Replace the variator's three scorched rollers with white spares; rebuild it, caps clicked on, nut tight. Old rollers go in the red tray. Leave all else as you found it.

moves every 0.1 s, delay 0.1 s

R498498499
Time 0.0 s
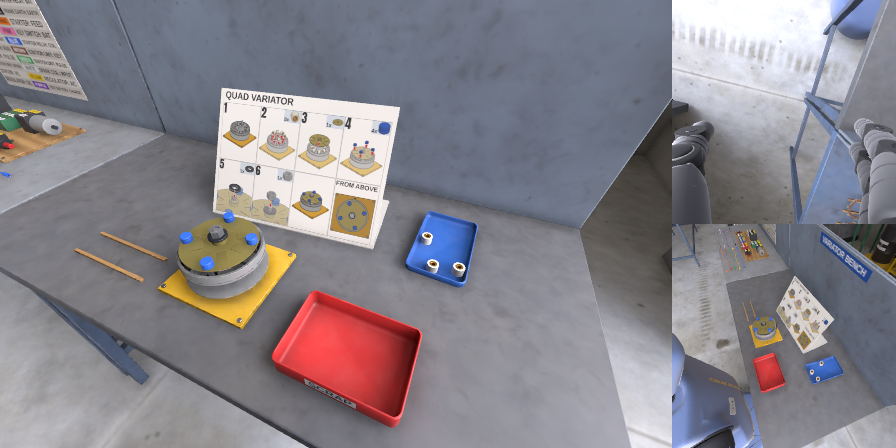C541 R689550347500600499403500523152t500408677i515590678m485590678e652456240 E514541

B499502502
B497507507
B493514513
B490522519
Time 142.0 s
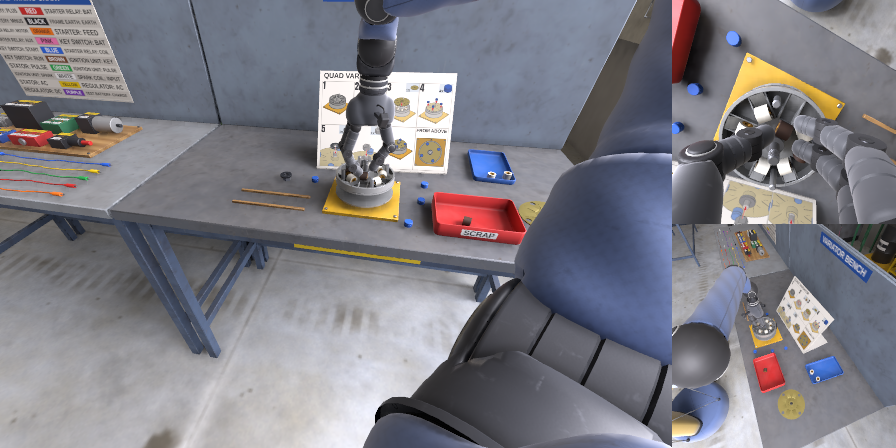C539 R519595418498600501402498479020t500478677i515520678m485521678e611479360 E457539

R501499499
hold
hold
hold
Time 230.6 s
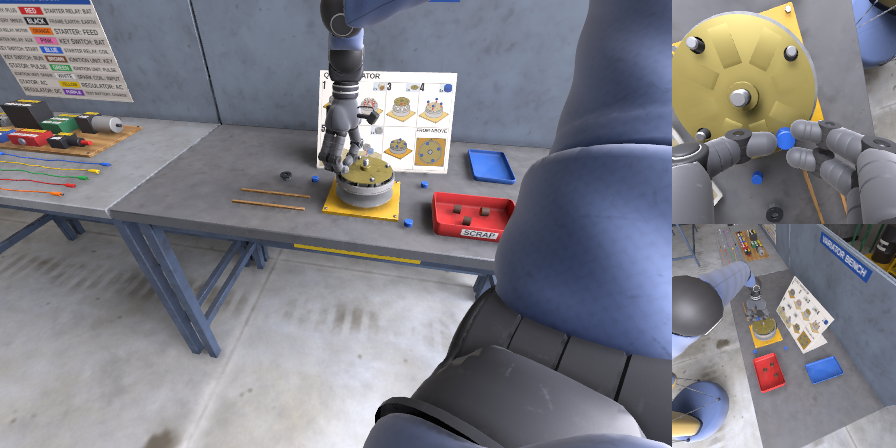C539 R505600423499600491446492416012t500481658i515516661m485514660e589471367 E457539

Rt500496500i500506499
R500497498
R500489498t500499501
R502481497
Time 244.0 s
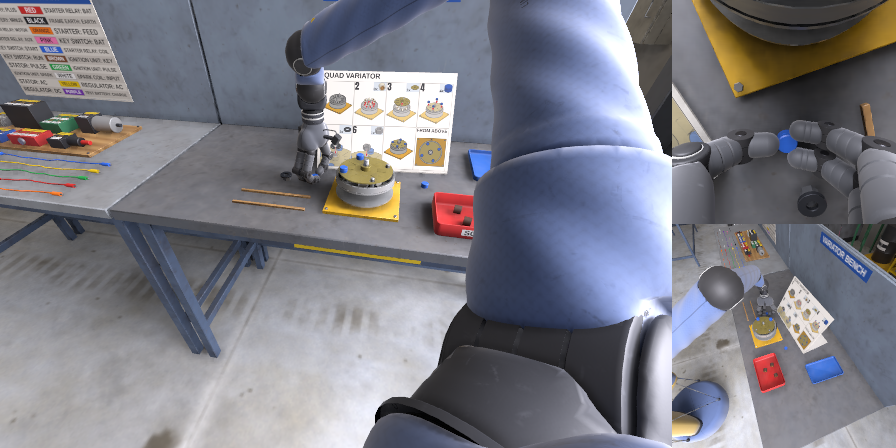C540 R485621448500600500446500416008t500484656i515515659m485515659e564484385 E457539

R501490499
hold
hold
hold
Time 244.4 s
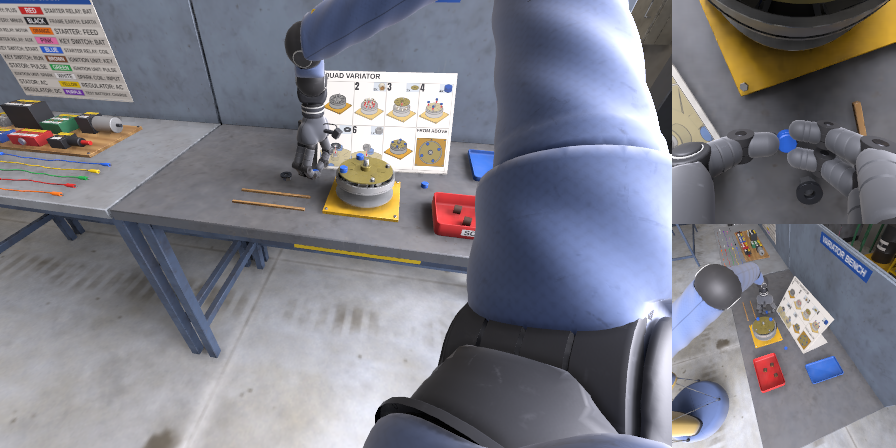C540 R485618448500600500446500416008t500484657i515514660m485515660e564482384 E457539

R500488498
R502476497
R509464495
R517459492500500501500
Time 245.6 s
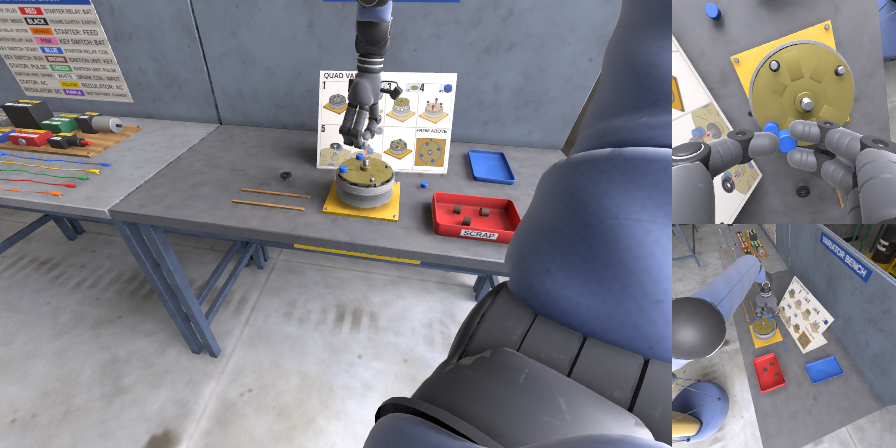C539 R520588435494600496446494416008t500484657i515514660m485515660e600474363 E457539

R538507484498500500500
R527519488
R515522494499500499500
R505518497t500506498i500493496m500492496
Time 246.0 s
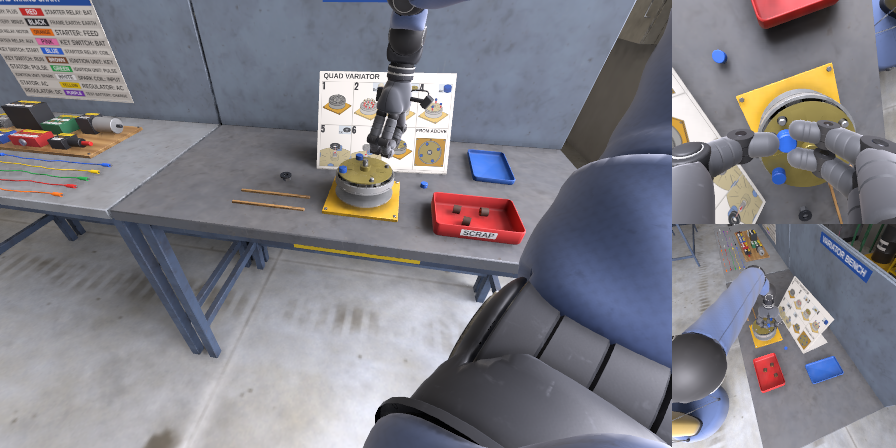C539 R534593430494600494446491416008t500484657i515514660m485515660e615480357 E457539

R500509498
hold
R500497498500500500500
hold
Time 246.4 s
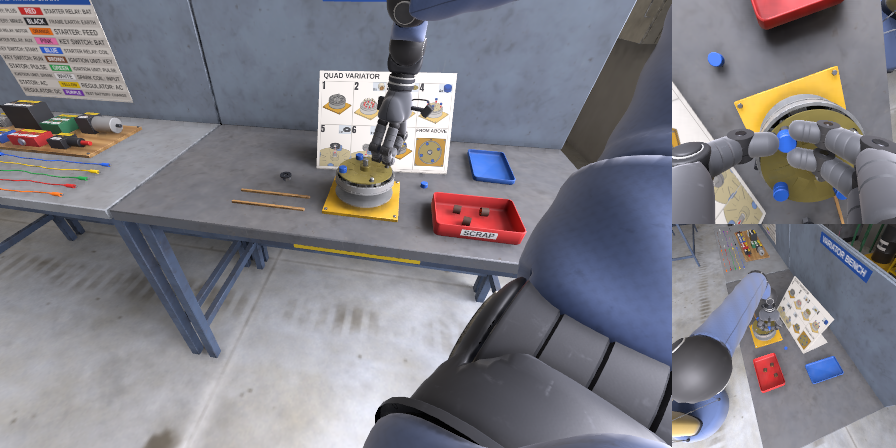C539 R535597429494600493446491416008t500483657i515514660m485514660e616482358 E457539

R500500499
R500503499
R499506498501500500500
R500507497
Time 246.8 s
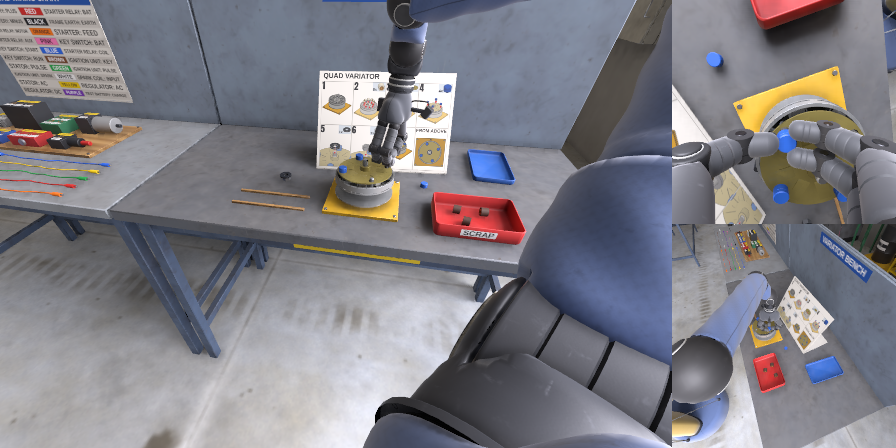C539 R535599429494600494446491416008t500483657i515514660m485514660e617483359 E457539

R500507498
R500507498
R500506498
R500506498
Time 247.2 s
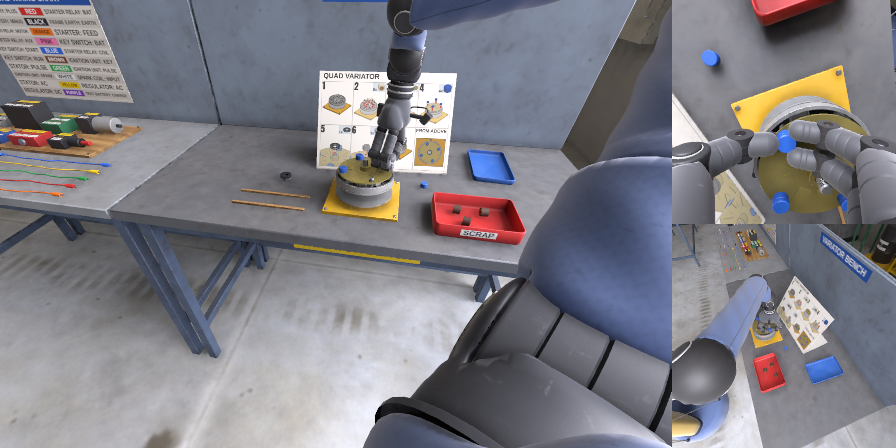C539 R535601429494600494446492416008t500483657i515514659m485514659e617484360 E457539

R500504498
R500502499
R500499499
R500496498
R500495498
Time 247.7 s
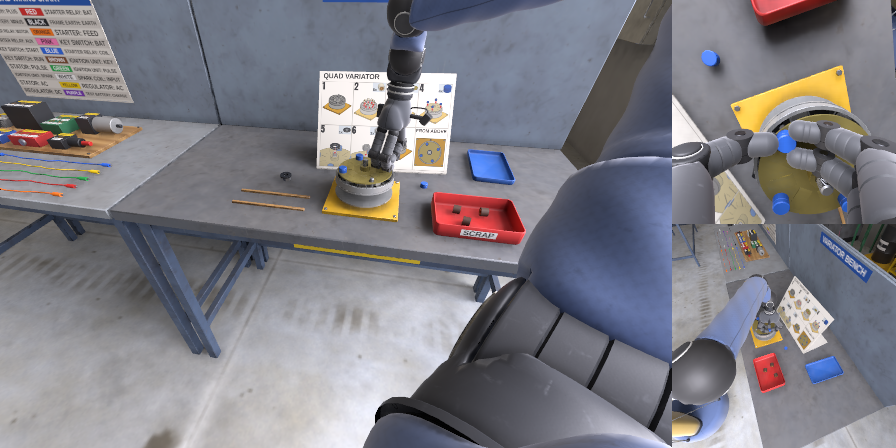C539 R535601429494600494446492416008t500483657i515514659m485514659e617485360 E457539

R500495498
hold
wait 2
R499496498t500503499i500497498m500496497
Rt500500499i500500501m500499500
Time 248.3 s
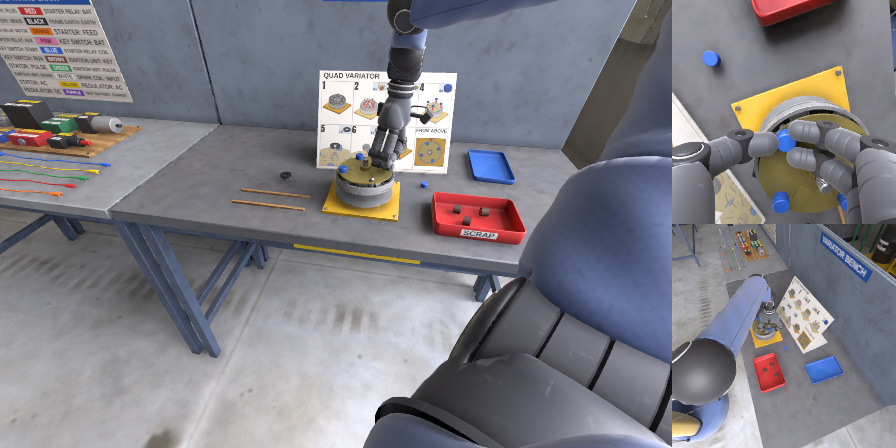C540 R535601429494600494446492416008t500483658i515513660m485514660e617484359 E457539

R500496498t500499500i500502500m500502500
Rt500498499i500503500m500504500
Rt500497499i500504499m500505500
R500498499t500493500i500508500m500508500
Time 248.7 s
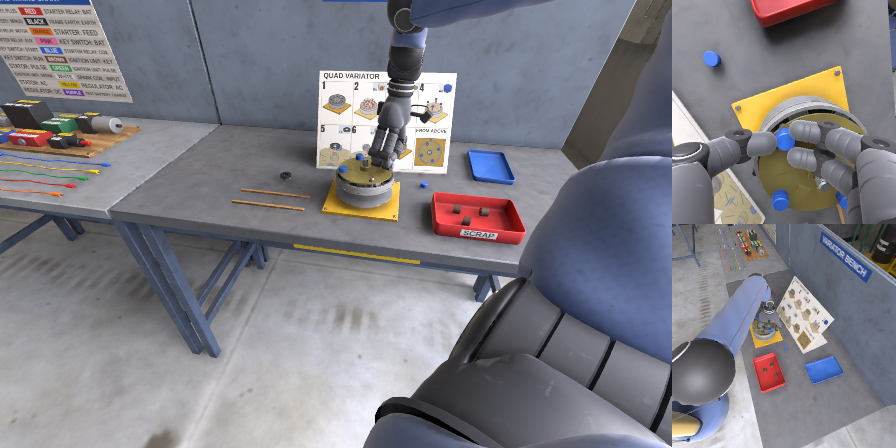C539 R535600429494600494446492416012t500481658i515515660m485515660e617484359 E457539

Rt500495500m500506500
R500497499t500497501
R501489499
R505483500
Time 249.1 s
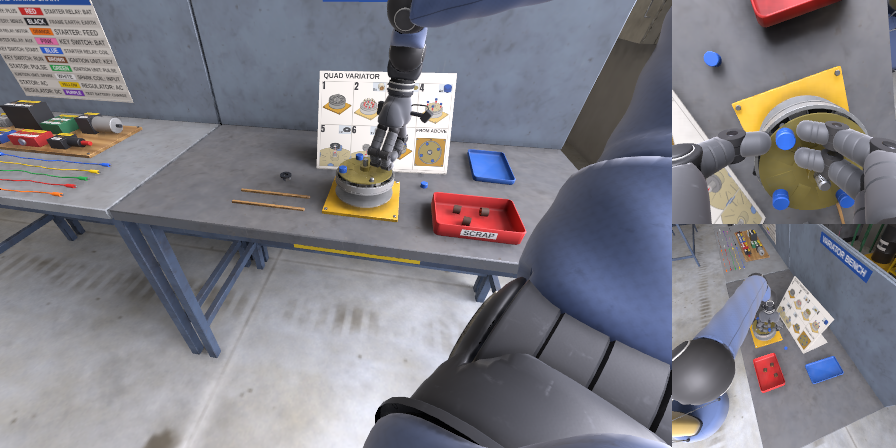C539 R535600429494600494446492416024t500475658i515522660m485522660e617484359 E457539

R521486505501500499500
R539495512502500498500
R547506515503500497500
R546514515503500497500
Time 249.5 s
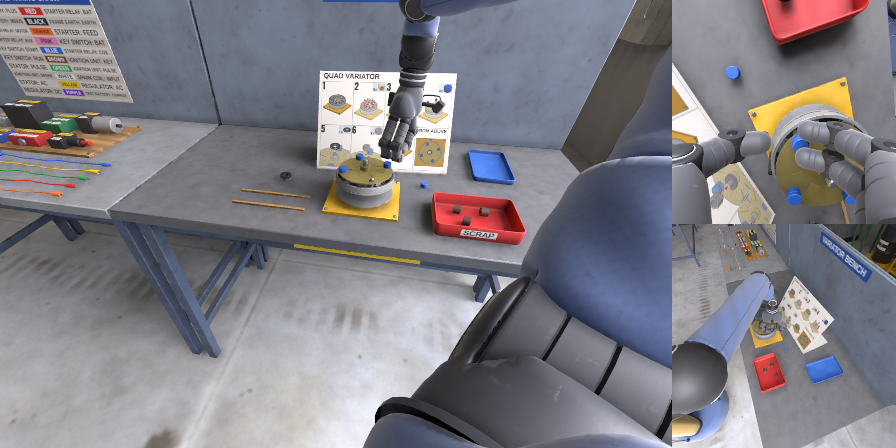C539 R544595432495600495446494416025t500475659i515523660m485523660e620482355 E457539

R539521513503500497500
R533527510
R524531507502500498500
R515532504502500498500
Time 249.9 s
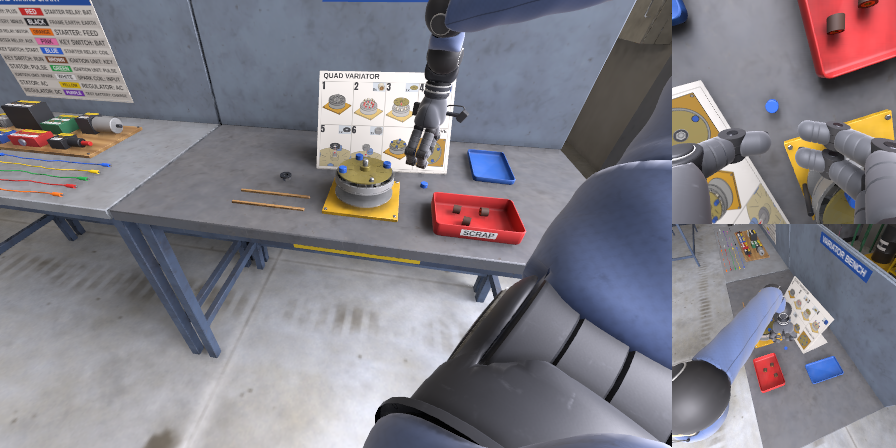C539 R562605439498600499446498416025t500475659i515523660m485523660e626487354 E457539

R507528501
R503522499
R501511499
hold
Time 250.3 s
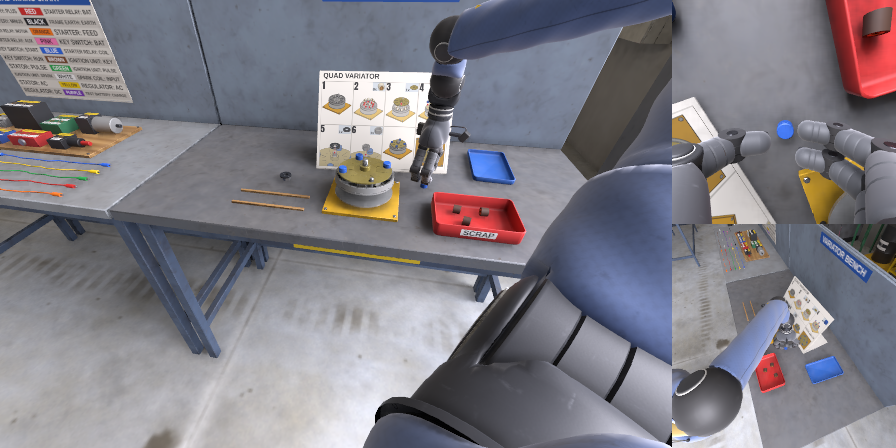C540 R566618440500600500446499416025t500475659i515523660m485523660e628493356 E457539

hold
hold
hold
R500504499
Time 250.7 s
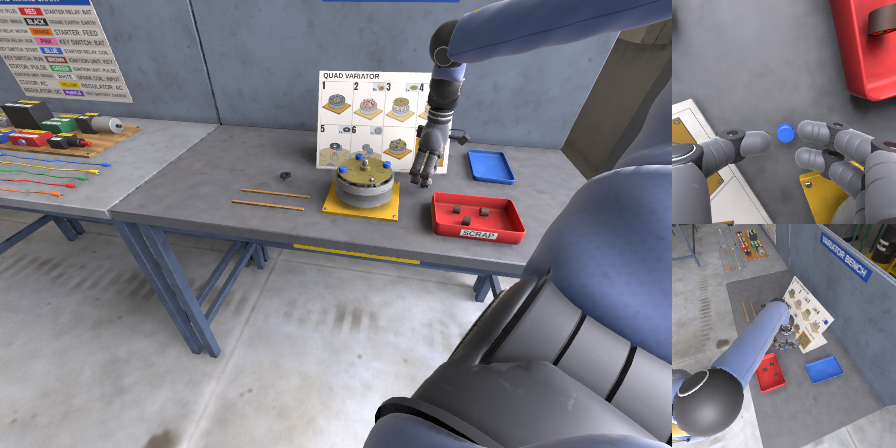C539 R566618441500600500446500416025t500475659i515523660m485523660e628494357 E457539

R499509498
R499510498
R500508499
R500504499
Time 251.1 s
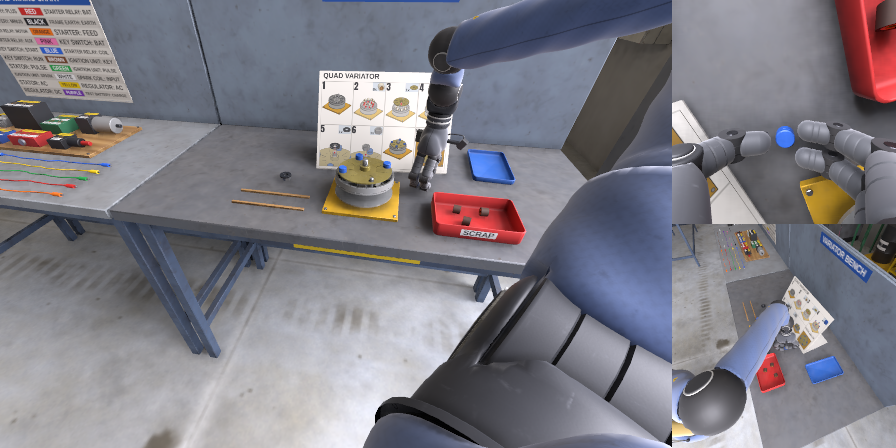C540 R566622440500600500446500416025t500475659i515523660m485523660e629496358 E457539

hold
hold
Rt500507500i500496500m500496500
Ri500495500m500495500
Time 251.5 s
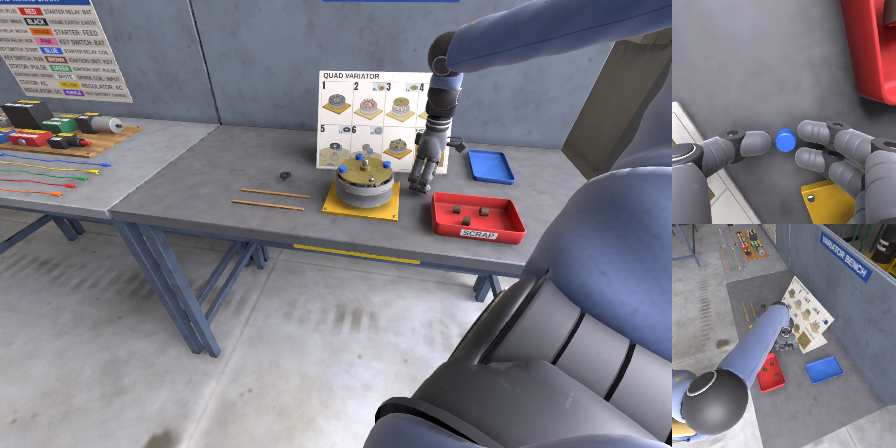C539 R566624440500600500446500416023t500476659i515522660m485522660e629497358 E457539

R501498498t500506500i500495500m500495500
Rt500504500i500495500m500495500
Ri500495500m500495500
Rt500498500i500495500m500495500
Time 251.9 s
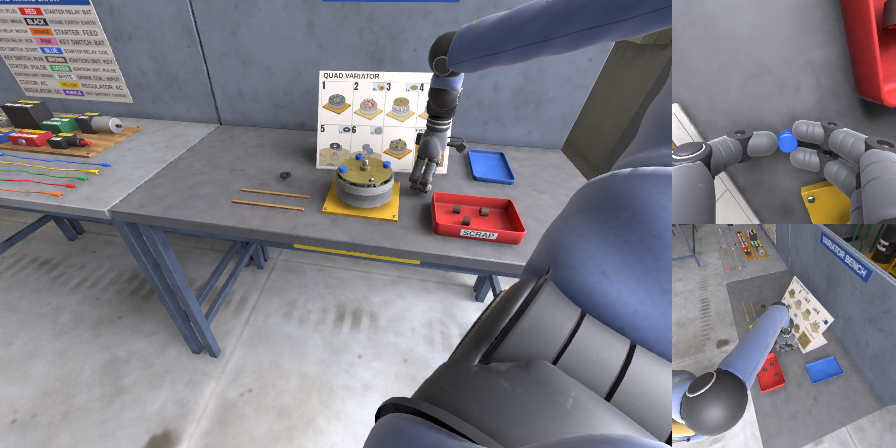C539 R566624440500600500446500416012t500482659i515517660m485517660e629497358 E457539

Rt500500498i500499499m500499499
Rt500504497i500498498m500497498
Rt500509495i500496497m500496497
Ri500495497m500495497
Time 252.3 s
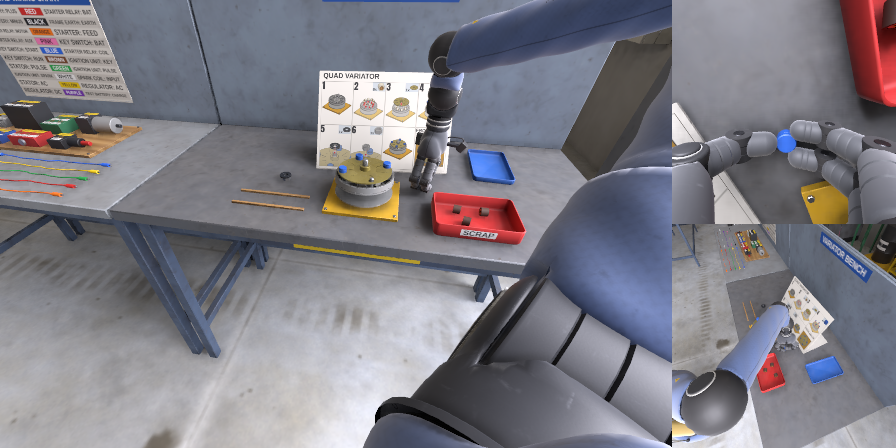C539 R566624440500600500446500416010t500482658i515515660m485515660e629497358 E457539

Rt500508496i500493497m500493497
R500494499t500507497
R500489499
R500485498
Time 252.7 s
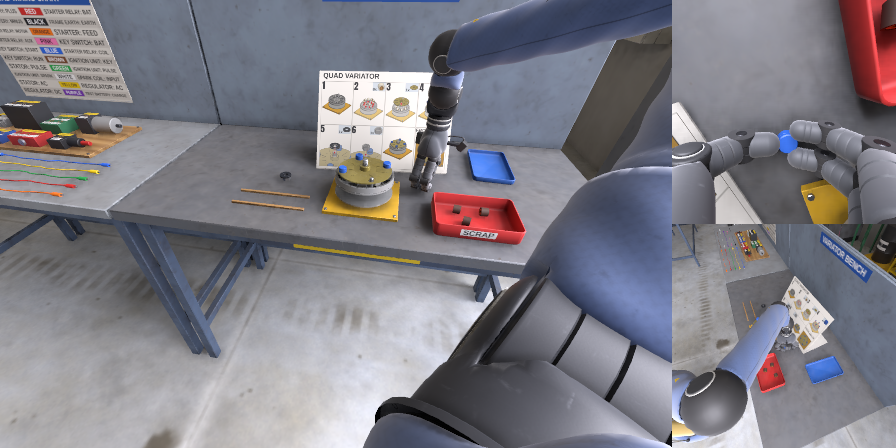C540 R566622440500600500446500416008t500484657i515515660m485515660e629496358 E457539

R500485498
R500490499
hold
hold
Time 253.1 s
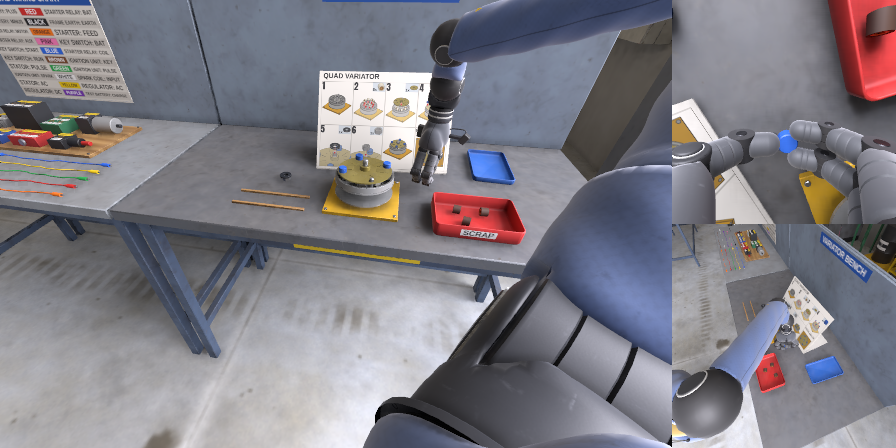C539 R566618440500600500446500416008t500484657i515515660m485515660e629494356 E457539

hold
R499487497
R496473496
R490461492499500500500
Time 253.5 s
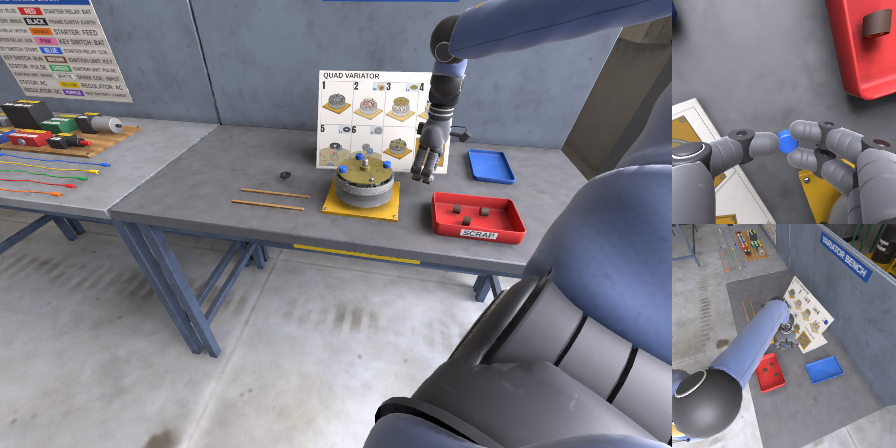C540 R565613440500600500446500416008t500484657i515515660m485515660e628491354 E457539

R482457487
R472460481498500500500
R464467475497500501500
R458476471497500501500
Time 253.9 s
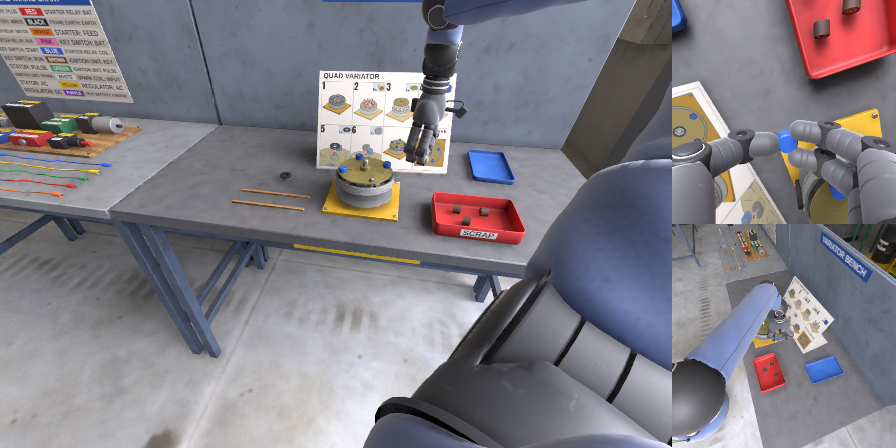C539 R556598434500600498446499416008t500484657i515515660m485515660e625484352 E457539

R453482468497500501500e486491505
R451487467496500502500e485493507
R451490467496500502500t500506498i500493496m500493496
R456498469496500502500
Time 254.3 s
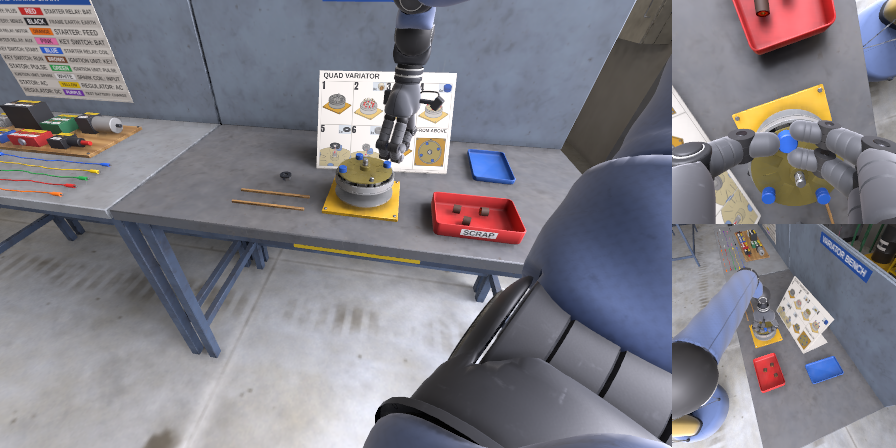C539 R533590418498600494446494416008t500484657i515515660m485515660e617477353 E457539

R463507474
R478515484498500502500
R492518494
R499512498
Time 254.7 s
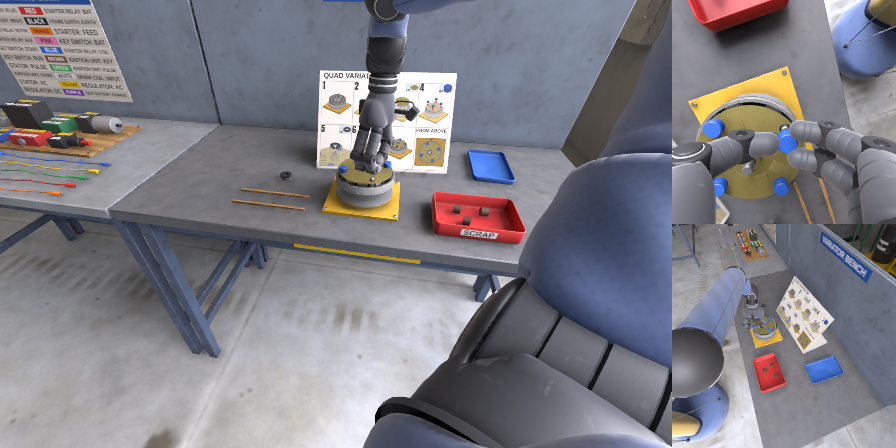C539 R524594411498600492446492416008t500484658i515515660m485515660e614478357 E457539

hold
R499498498
hold
hold
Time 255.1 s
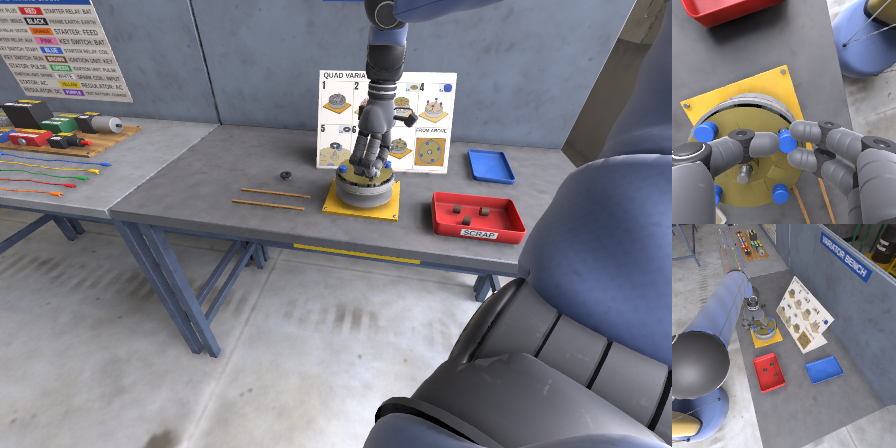C539 R523597411497600491446491416008t500484658i515515660m485515660e614480358 E457539

hold
R500503499500500499500
R500508499
R500509499500500499500
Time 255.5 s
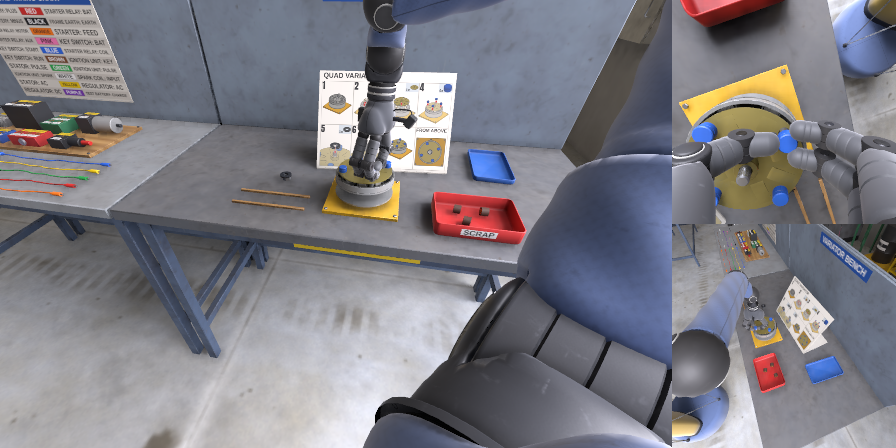C539 R523598411498600491446491416008t500484658i515515660m485515660e614480359 E457539

R501508499
R500510499
R500509499
Rt500507497i500493497m500493497
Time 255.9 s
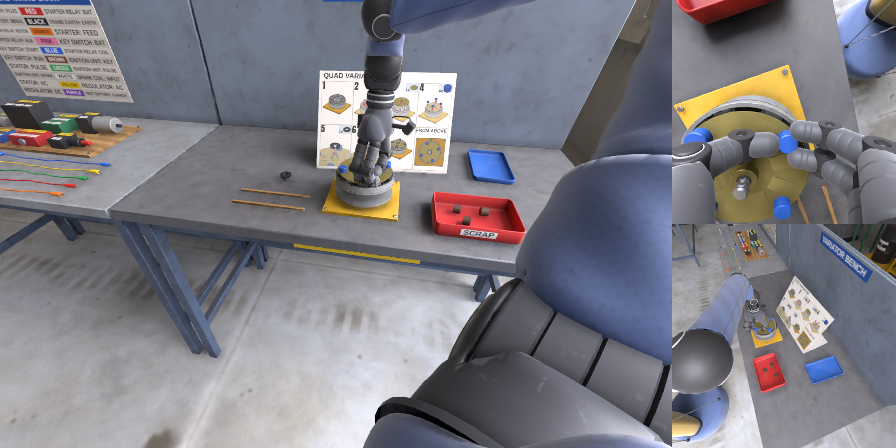C539 R523601412498600491446491416008t500484657i515515659m485515659e613482361 E457539

hold
R500502498
R500500498
R499497498
R499495498
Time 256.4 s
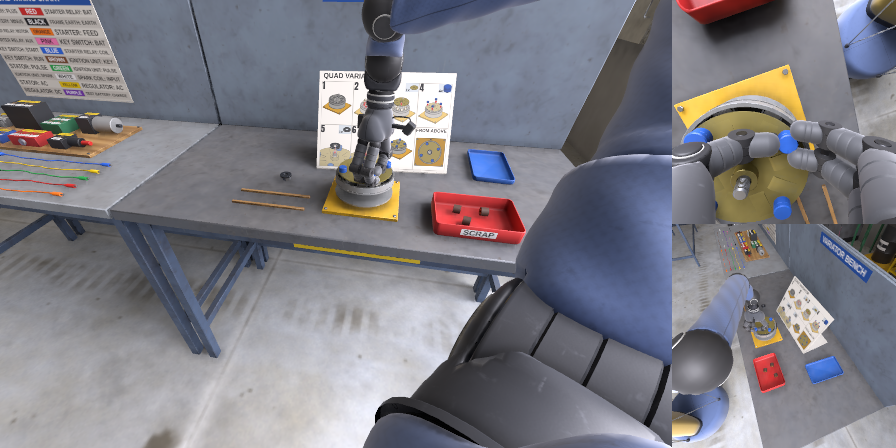C539 R523601412498600491446491416008t500484656i515515659m485515659e613482361 E457539

hold
hold
hold
R499496499t500504498i500496498m500497498
R499495499t500500499i500500501m500499500
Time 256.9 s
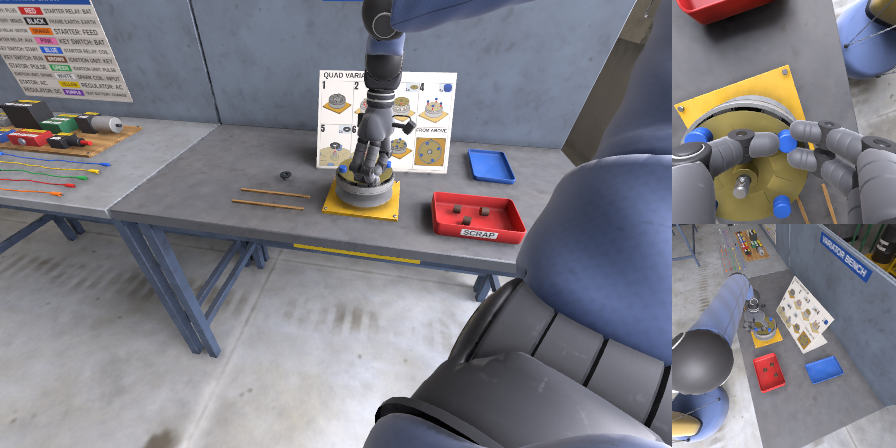C539 R523601411498600491446491416008t500484657i515515660m485514660e613481360 E457539

Rt500498500i500502500m500502500
Rt500497500i500503500m500503500
Rt500497500i500504499m500504500
Rt500493500i500508499m500508500
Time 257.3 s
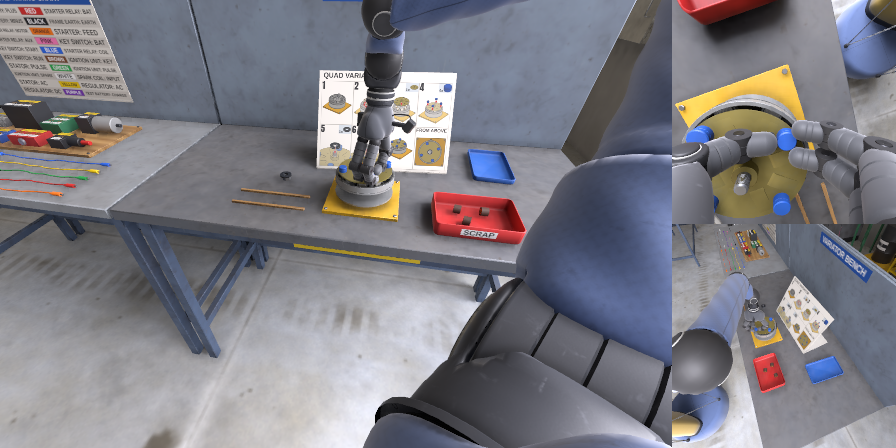C539 R523600411498600491446491416013t500481658i515517660m485517660e613481360 E457539

Rt500485502i500516500m500515500
R501497498i500514500m500514500
R500489498i500509500
R497480500
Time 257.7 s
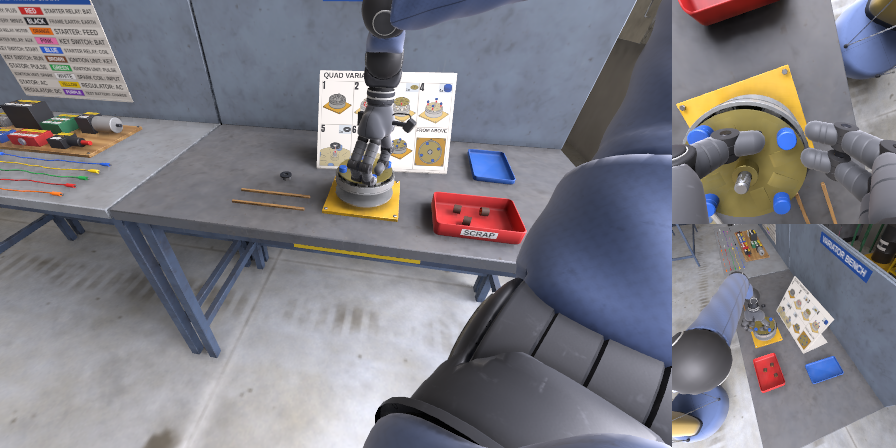C539 R523599411498600491446491416041t500468659i515531660m485531660e613481360 E457539

R486475507501500500500
R474476516t500500499
R464488523501500499500t500500499
R458500526502500499500
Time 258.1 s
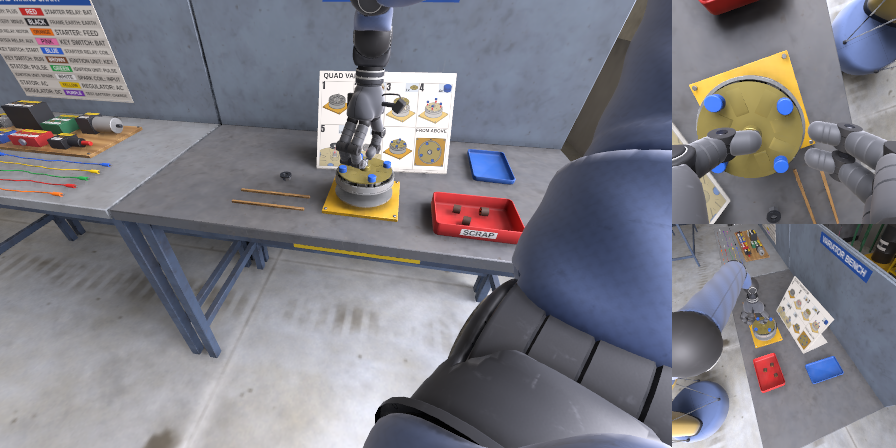C539 R513590418499600492446493416045t500466659i515533660m485533660e601473362 E457539

R455508529503500500500
R453510530
R453511530503500501500
R453510530
